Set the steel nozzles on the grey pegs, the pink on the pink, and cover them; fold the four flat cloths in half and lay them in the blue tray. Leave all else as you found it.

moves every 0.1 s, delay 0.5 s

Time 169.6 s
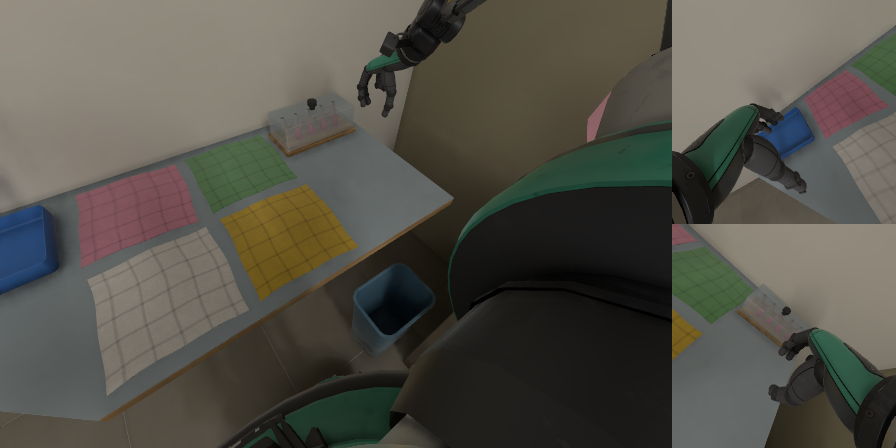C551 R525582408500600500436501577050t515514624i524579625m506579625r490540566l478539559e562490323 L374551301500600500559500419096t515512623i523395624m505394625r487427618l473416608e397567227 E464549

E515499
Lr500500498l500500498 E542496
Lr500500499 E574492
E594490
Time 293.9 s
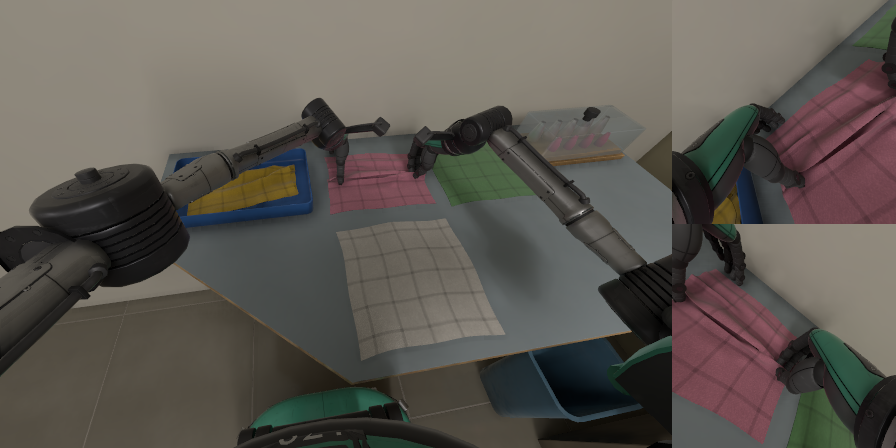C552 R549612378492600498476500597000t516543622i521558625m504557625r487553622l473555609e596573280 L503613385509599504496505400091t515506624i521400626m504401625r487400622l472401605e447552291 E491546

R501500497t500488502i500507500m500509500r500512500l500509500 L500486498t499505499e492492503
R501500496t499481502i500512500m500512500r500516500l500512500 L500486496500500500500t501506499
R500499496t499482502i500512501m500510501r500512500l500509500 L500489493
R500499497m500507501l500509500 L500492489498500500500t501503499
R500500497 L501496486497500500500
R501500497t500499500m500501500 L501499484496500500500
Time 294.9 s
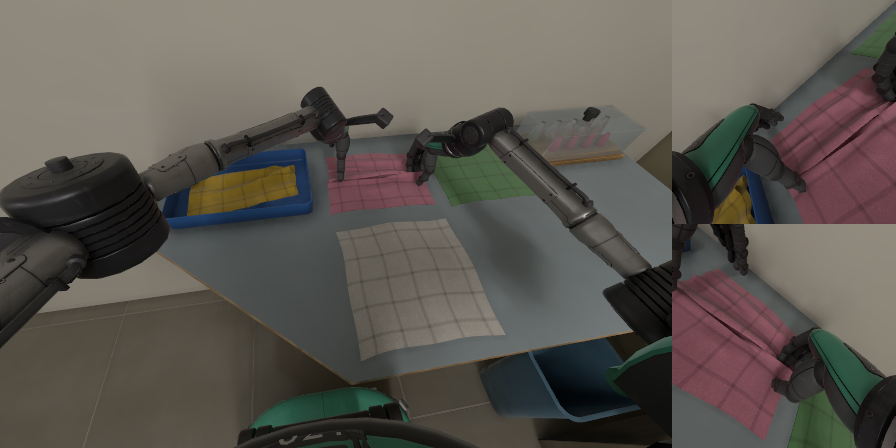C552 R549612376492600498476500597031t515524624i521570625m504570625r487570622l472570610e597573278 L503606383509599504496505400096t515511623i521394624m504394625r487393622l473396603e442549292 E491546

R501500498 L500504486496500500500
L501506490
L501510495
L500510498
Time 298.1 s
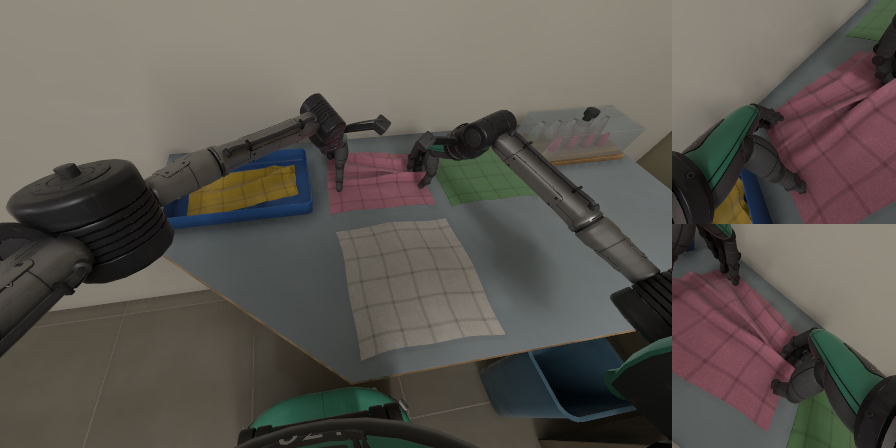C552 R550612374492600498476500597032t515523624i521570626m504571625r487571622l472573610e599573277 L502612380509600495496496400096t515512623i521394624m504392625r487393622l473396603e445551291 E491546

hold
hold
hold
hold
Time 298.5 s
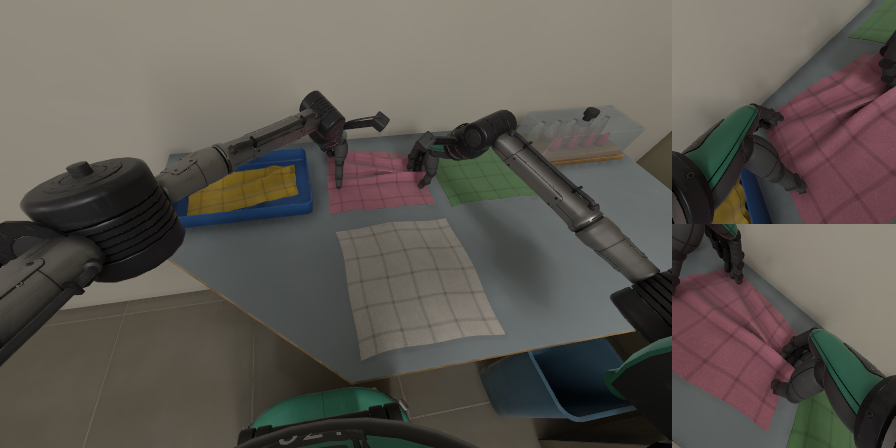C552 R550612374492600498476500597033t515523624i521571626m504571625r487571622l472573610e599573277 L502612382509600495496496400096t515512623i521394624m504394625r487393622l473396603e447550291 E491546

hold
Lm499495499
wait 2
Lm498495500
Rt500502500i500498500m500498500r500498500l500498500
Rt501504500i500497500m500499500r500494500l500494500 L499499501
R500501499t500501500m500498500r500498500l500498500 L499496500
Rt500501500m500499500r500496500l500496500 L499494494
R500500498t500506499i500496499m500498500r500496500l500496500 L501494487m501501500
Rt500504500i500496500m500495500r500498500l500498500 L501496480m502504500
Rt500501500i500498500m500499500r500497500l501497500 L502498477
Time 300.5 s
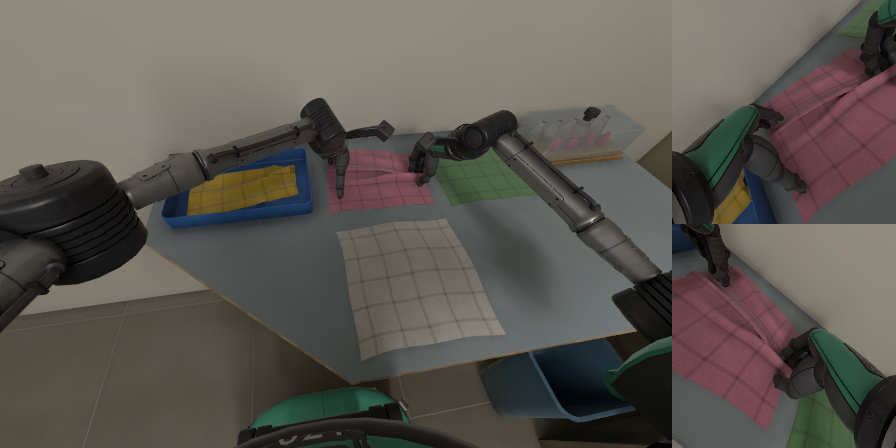C552 R550612374492600498476500597016t515531624i521562625m504564625r487561622l473563610e599573276 L503611371509600495497495400096t515513623i521394624m504393625r487393622l473396603e437551291 E491546

Rt500504500i500493499m500494500r500494500l500494500 L501502498
R500501502t500505500i500493498m500494499r500494500l500494499 L501502496m500500501
Rm500494500 L501502494
Rt500506500i500495499m500494500 L501502494
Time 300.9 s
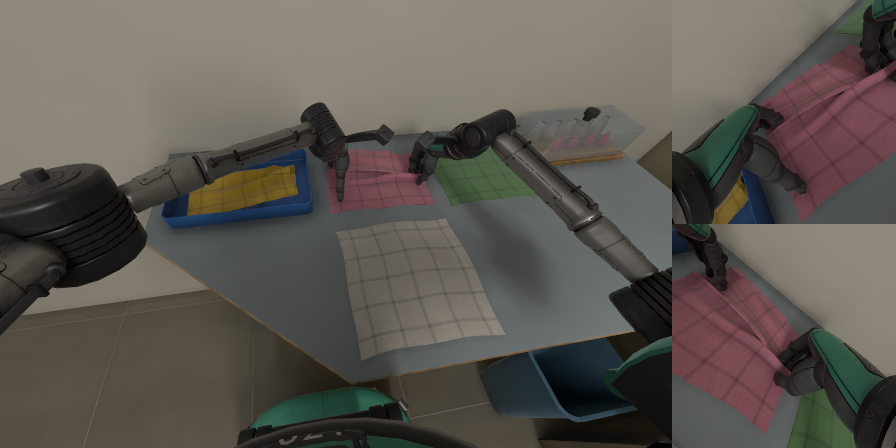C552 R549612375492600498476500597008t515535624i521557626m504559626r487556622l473558610e599573277 L503612371509600495497496400096t515512623i521394624m504393625r487393622l473396603e436552290 E491546

Rt500505499i499496499m500496499 L501502494m501504501
Rt500512496i499494498 L501502494m501506501
Rt501519493i498490496m501495497 L501502494m501507501
Rt501523491i499488495m501494496 L501502494m500508501
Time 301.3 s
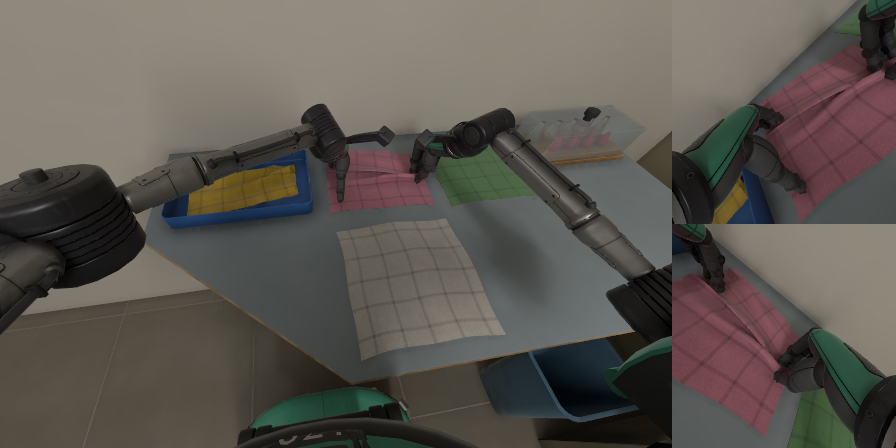C552 R549612376492600498476500597000t515537625i522551626m504553626r487548622l472549609e598573278 L503612370509600496497496400096t515512623i521394624m504390625r487393622l473396603e435552290 E491546

Rm501494497 L501502493
L501501493m500507501
L501501494m500507502
L501502494m500507502
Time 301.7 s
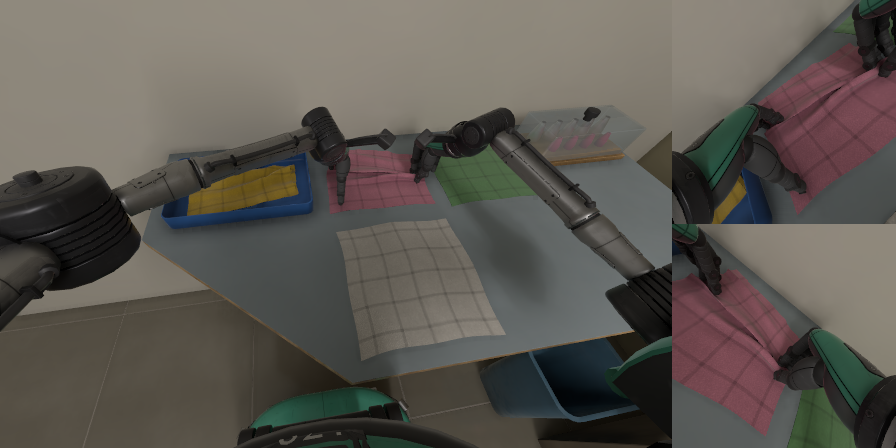C552 R549611376492600498476500597000t516539625i521551626m504550626r487547622l472549609e598573278 L503612368509600496497496400096t515513623i521394624m504390625r487393622l473396603e434552290 E491546

L501502494
L501502494m500507501
hold
L500502497m500508501
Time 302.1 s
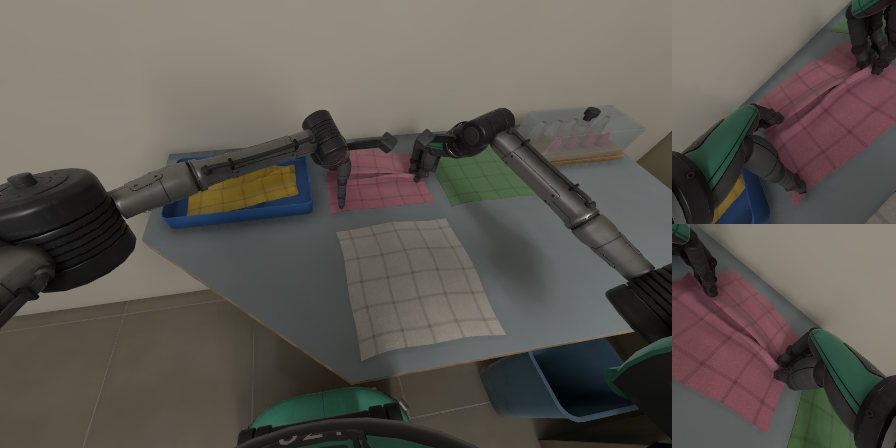C552 R549612376492600498476500597000t516539625i523551626m504550626r487547622l472549609e598573278 L504612366509600496496496400096t515513623i521394624m504393625r487393622l473396603e433553290 E491546

hold
hold
hold
hold
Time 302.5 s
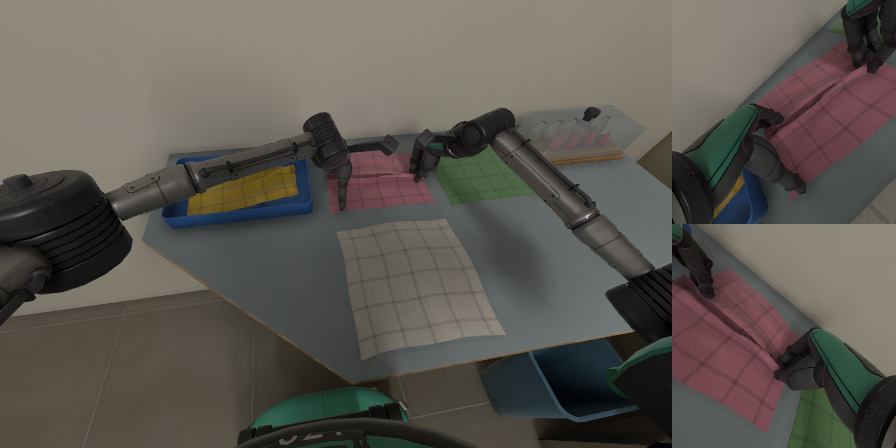C552 R549612376492600498476500597000t516539625i523551626m504550626r487547622l472549609e598573278 L504612364509600496496496400096t515512623i521394624m504393625r487393622l473396603e432553289 E491546

hold
hold
hold
hold
Lm500506502
hold
hold
Lm500506501
hold
hold
hold
hold
Lm500505500
hold
hold
hold
Lm500505501
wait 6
Lm499505502
hold
hold
L500502497
L501502495
L501503495m500505501
L501503495
L501502494
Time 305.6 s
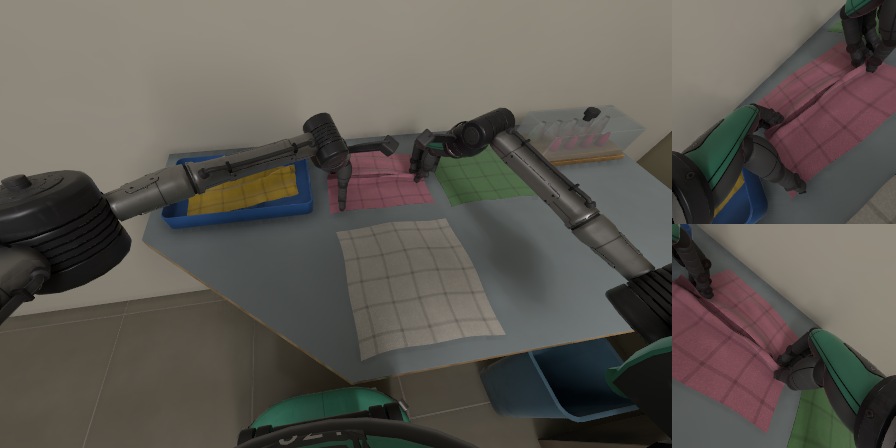C552 R549612376492600498476500597000t516539625i523551626m504550626r487547622l472549609e598573278 L504612364509600496496496400096t515512623i521394624m504394626r487393622l473396603e432553289 E491546

Lm501506501
L500500497
L500500499t500497501i500502501m501510500r500503500l499501501
L500500501m501510500
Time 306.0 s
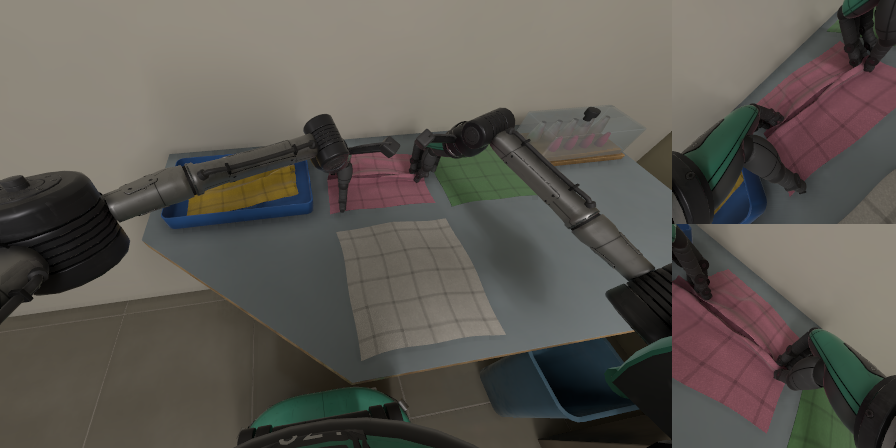C552 R549612376492600498476500597000t516539625i523551626m504550626r487547622l472549609e598573278 L504612363509600496497496400096t515512623i521394624m503393626r487393622l473396603e431553289 E491546

L500500503t500495501i500504501m500505499r500504500l500503502
L500500503500500500500t500493501i500501500m500499500r500506500l500504502
L500500503501500500500t500489502i500502501m500499500r500506500l500504502
L500500503t500484502i500503501m500502501r500505500l500503501
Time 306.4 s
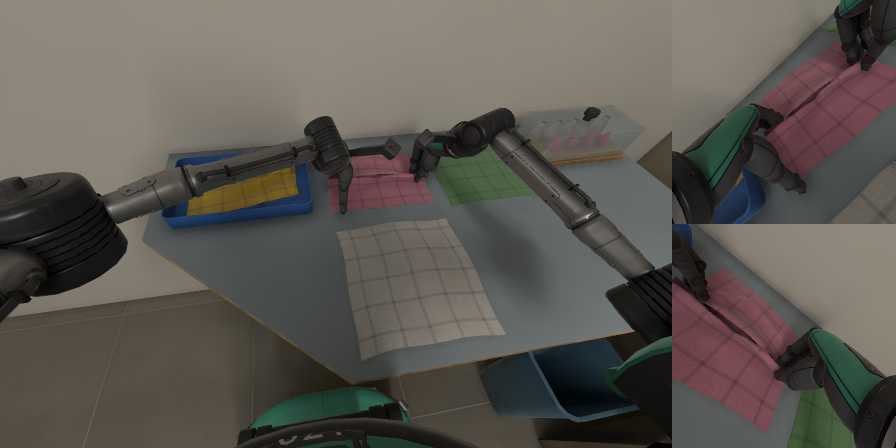C552 R549612376492600498476500597000t516539625i523551626m504550626r487547622l472549609e598573278 L504612362509600496496496400096t515512623i521394624m504393626r487393622l473396603e430553289 E491546

L500500504t500498500i500499499m500505500
L501500504501500500500i500500499r500502500
L501500504t500503499i500504499m500504500r500504500l499500500
L501501503t500502500i500496499m499500500r500501500l499498499
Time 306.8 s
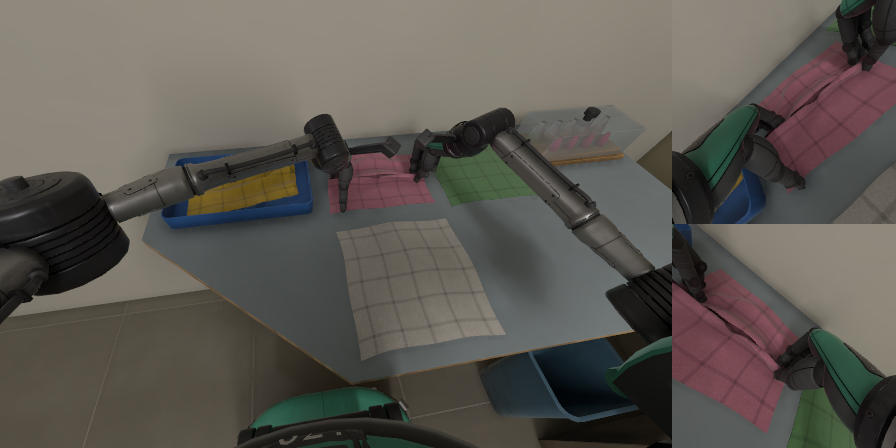C552 R549612376492600498476500597000t516539625i523551626m504550626r487547622l472549609e598573278 L504612362509600495496495400091t515506624i521401626m504401625r487399622l472400605e431553289 E491546

L500500503501500500500t500495500i500496499m500501500r500501500
L500500503t500498500i500498499m500504500r500504500l500501500
L500500504501500500500t500499499i500508499m500505500l500503501
L500500504t500499499i500509499m500505500r500504500
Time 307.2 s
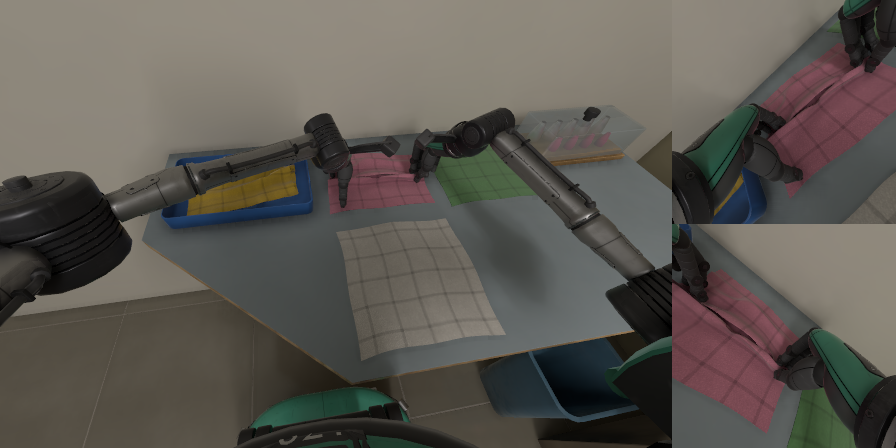C552 R549612376492600498476500597000t516539625i523551626m504550626r487547622l472549609e598573278 L504612364508600496496496400080t515499625i521404627m504404625r487404622l473406607e432553289 E491546

L500500503501500500500t500498500i500509499m500505500r500504500l499502500
L500500503t500495500i500504500m500505500r500504500
L500501503t500495500i500505500m500505500r500505500l499500499
L500500504501500500500i500505500m500505500r500505500l499498499
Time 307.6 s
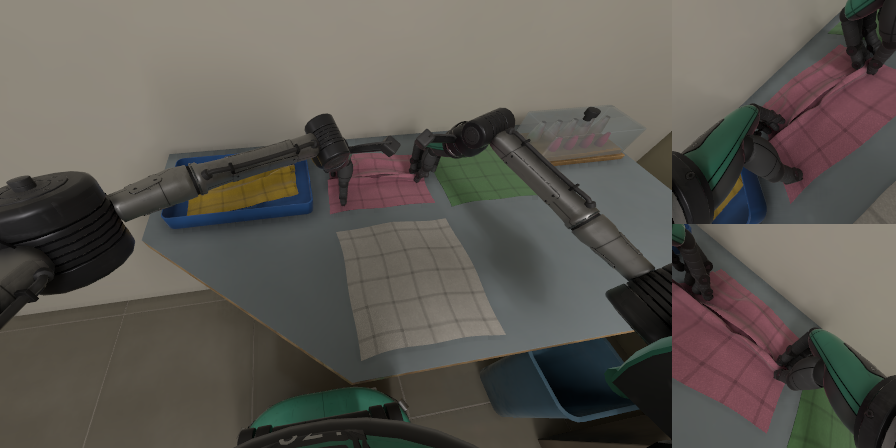C552 R549612376492600498476500597000t516539625i523551626m504550626r487547622l472549609e598573278 L504612365508600497496498400078t515497625i521402626m504407625r487407622l473409608e432553289 E491546

L500500504t500496500m500505500r500505500l499497498
L500500503501500500500t500495500i500505500m500505500r500505500l499494498
L500500503t500495500i500505500m500505500r500505500l499492498
L501500503501500500500t500496500i500505500m500504500r500505500
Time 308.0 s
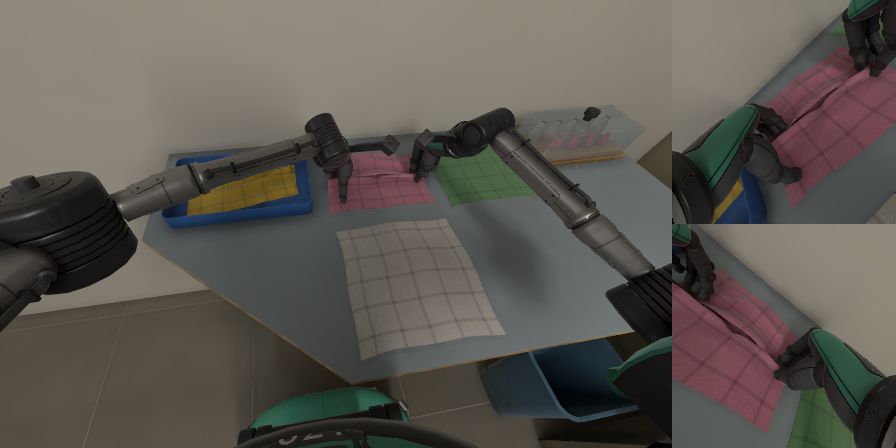C552 R549612376492600498476500597000t516539625i523551626m504550626r487547622l472549609e598573278 L504612367508600498496499400067t515495625i521413625m504413625r487412622l473416611e433553289 E491546

L501500504t500496500i500505500m500505500r500505500
L501501504t500496500i500505500m500504500r500505500
L500501503t500496500i500505500m500505500r500505500
L500500503t500496500i500505500m500504500r500504500
